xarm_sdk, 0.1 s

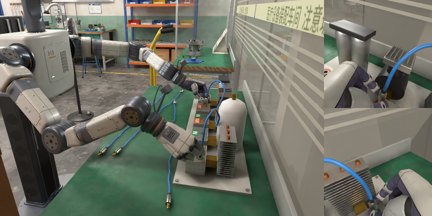R 782 -312 883, 51 50 -70, 71 -70 2, 2, tips 17 34 124, 16 58 126, 6 45 63, -10 43 56, -22 42 51. L 777 113 881, 51 -49 -71, -70 -71 -2, 2, tips 16 -35 124, 16 -59 126, 7 -45 62, -10 -43 55, -22 -42 51. Base. Camera 808 -936 1278, -20 90 -38, 98 22 0
right.set_servo_cartesian([781.6, -312.4, 883.5, 178.6, -45.2, 46.5])
right.set_gripper_position(22)
right.move_thumb(16.5, 34.1, 124.0)
right.move_index(15.8, 58.1, 125.8)
right.move_middle(6.4, 45.1, 62.8)
right.move_ring(-9.9, 42.9, 55.8)
right.move_little(-21.8, 42.0, 50.9)
left.set_servo_cartesian([777.4, 112.6, 881.0, -178.5, -45.0, -45.7])
left.set_gripper_position(17)
left.move_thumb(16.4, -35.1, 124.4)
left.move_index(15.6, -59.1, 125.9)
left.move_middle(6.7, -45.0, 62.1)
left.move_ring(-10.0, -43.1, 55.5)
left.move_little(-22.0, -42.1, 50.8)
base.move(0.0, 0.0, 0.0)

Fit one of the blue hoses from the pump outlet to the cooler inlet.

right.set_servo_cartesian([782.4, -310.3, 878.7, 177.5, -45.0, 47.3])
right.set_gripper_position(0)
right.move_thumb(18.5, 55.6, 116.0)
right.move_index(19.8, 36.6, 116.9)
right.move_middle(6.3, 45.2, 62.8)
right.move_ring(-10.0, 43.2, 55.7)
right.move_little(-21.3, 41.5, 51.3)
left.set_servo_cartesian([777.7, 111.1, 878.1, -177.3, -45.2, -46.5])
left.set_gripper_position(0)
left.move_thumb(17.9, -57.6, 115.9)
left.move_index(20.1, -36.6, 116.4)
left.move_middle(6.6, -45.0, 62.1)
left.move_ring(-10.1, -43.3, 55.3)
left.move_little(-21.6, -42.1, 50.8)
base.move(0.0, -0.1, 0.0)
